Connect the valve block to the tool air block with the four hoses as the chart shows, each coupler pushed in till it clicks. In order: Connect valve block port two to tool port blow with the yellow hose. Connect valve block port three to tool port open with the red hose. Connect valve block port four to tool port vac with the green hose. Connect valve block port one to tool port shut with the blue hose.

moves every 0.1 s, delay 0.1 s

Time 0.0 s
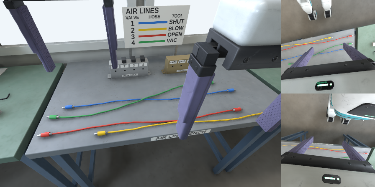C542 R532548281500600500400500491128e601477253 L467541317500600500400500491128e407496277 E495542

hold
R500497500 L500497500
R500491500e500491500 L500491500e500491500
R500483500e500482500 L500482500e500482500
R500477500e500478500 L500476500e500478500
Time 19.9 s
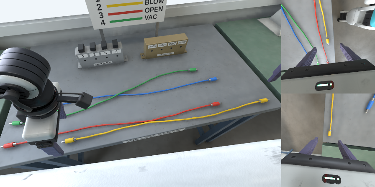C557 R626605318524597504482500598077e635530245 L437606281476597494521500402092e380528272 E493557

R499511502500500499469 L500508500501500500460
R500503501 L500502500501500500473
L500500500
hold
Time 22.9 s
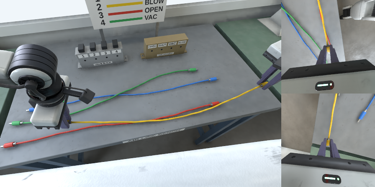C557 R620610329522597509464500593014e633540254 L436610292476597499505500400014e381529273 E493557

L500500500
R499499501 L500500502500501500500
R495496507500496500500 L500496509500505500500
R490492515500491500500 L500492517500509500500
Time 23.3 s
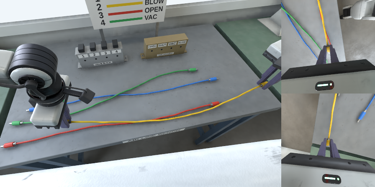C557 R619609329522597509463500593014e633540254 L436610292476597499503500400014e381529274 E493557

R483489522500487500500 L501489525500513500500
R477488525500484499500 L502488530500516500500
R472488527500483499500 L503488533500517500500
R469489527501482500500 L504489534501518500500
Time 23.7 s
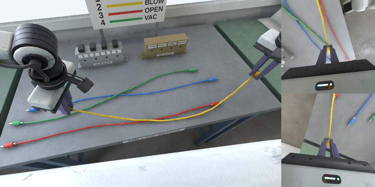C557 R611604339520597514444500583014e630546261 L437605304476597503482499402014e383527275 E493557

R467491526501482500500 L505491535501518500500
R466492525500483500500 L506492535501518500500
R465494526500483500500 L507494534501517500500e511495509
R464496525500482500500 L507496534501517500500e510494508
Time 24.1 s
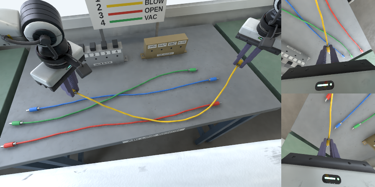C557 R597600351516597518424500566014e623552273 L440601319478597510456500410014e387525279 E493557

R463498524501482500500 L508497533500518500500
R463499523501483500500 L508498532500518500500
R464501522500483500500 L509501532501518500500
R465503522500483500500 L508503531501518500500
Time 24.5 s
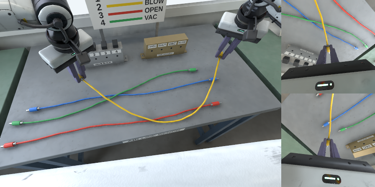C557 R580600361511597522410500543014e614554284 L443600333481597515434499425014e392524283 E493557

R465505521501483500500 L508505530501517500500
R467506520501483500500 L508506528501517500500
R470508518501483500500 L507508526501518500500
R472510518501482500500 L506510525501518500500
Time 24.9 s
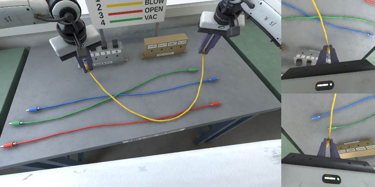C557 R566602370505597524402500518014e604555293 L447602346486597520417499445014e397526286 E493557

R475512517500482500500 L505512523500518500500
R478514515500483500500 L504514521500517500500
R483514513501485501500 L504515518501516499500
R488514511501487501500 L502515514501514500500
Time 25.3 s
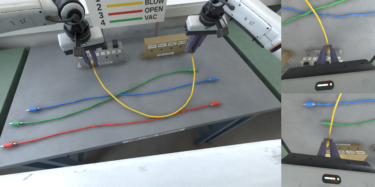C557 R555608377498597524400501492014e596556298 L449608356492597523405499469014e401530289 E493557

R492515509500491500500 L500514511501509500500
R495514508500496500500 L500513508500504500500
R498508505 L500508505500502500500
hold
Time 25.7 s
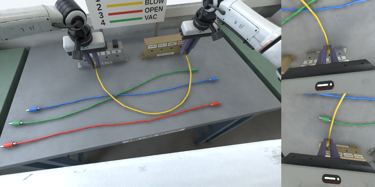C557 R552614381495597524402500481014e592558300 L449614360495597524402500480014e402533290 E493557

hold
hold
R497499504500499500500 L499499505
R496499509 L498498510500499499500
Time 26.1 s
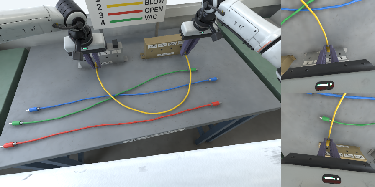C557 R552614382495597524402500481014e592558300 L449614361495597524402500480014e403534290 E493557

R496499511 L498499511
R497500511500500499500 L497500511
R497500511 L498500511
R496500512 L497500513
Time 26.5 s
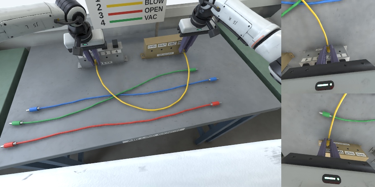C557 R551614386496597524402501480014e587556303 L448614365495597524402500480014e405535291 E493557

R496500513 L497500513
R496501514 L497500514
hold
L498500509
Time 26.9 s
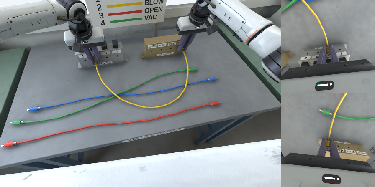C557 R551614389496597522402501480014e583555306 L448614368495597522402500480014e408535294 E493557

R498501505 L499500504
R499501500 L500500499
R499501499 L500500498
hold
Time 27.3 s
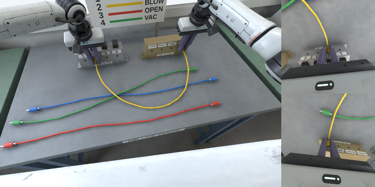C557 R551614388496597524402501480014e585555304 L448614367495597524402500480014e406535292 E493557

hold
R499500499
R499500498
R499500497
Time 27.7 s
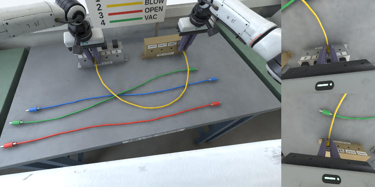C557 R551614387496597524402501480014e586555304 L448614367495597525402501480014e406535291 E493557

hold
hold
R499500497499499500521 L500500498499500500521
hold
hold
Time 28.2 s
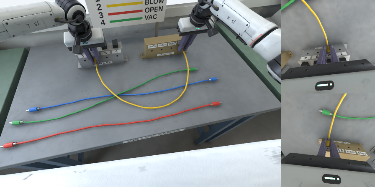C557 R551614387496597525402501480014e586556303 L448614367495597524402500480014e406535291 E493557

hold
hold
hold
R501496498500501501500 L499495498500499500500
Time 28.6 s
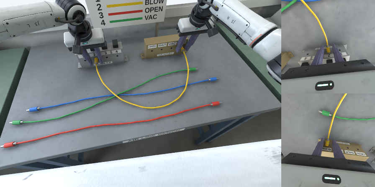C557 R550614387496597524402501479035e586556304 L448614366495597524402500480035e406535292 E493557

R502486495500503500500 L497486494500497500500
R504481490500508500500 L493480488500492500500
R506481485500514500500 L488481482500486500500
R508484481500518500500 L484484476500483500500
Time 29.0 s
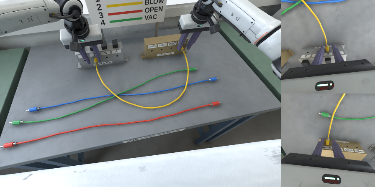C557 R551609385497597525401500485035e589554303 L446609364494597524403500474035e403532290 E493557

R509487477500518500500e514504492 L480487470500481500500
R510489473500518500500 L476489465499481500500
R511491470499519500500 L474491461499482500500
R512493467499519500500 L472493458499482500500e472492476
